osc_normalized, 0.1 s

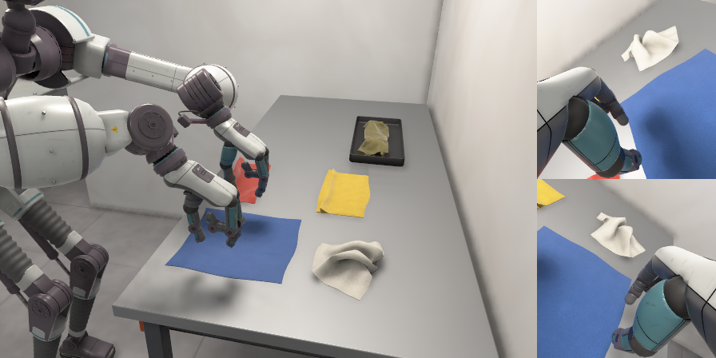R 754 -291 942, -2 1 -100, 100 1 -2, 26, tips 21 26 153, 22 90 155, 9 55 93. L 755 -76 944, -2 0 -100, -100 1 2, 26, tips 21 -26 153, 22 -90 155, 8 -54 93. Base. Camera 1038 -982 1435, -22 87 -44, 97 24 0

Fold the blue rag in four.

[0.014, -0.002, -0.052, 0.000, 0.000, 0.000, 0.57, 0.000, 0.000, 0.000, 0.000, 0.000, 0.000, 0.000, 0.000, 0.000, 0.008, -0.008, -0.052, 0.000, 0.000, 0.000, 0.57, 0.000, 0.000, 0.000, 0.000, 0.000, 0.000, 0.000, 0.000, 0.000, 0.000, 0.000, 0.000]
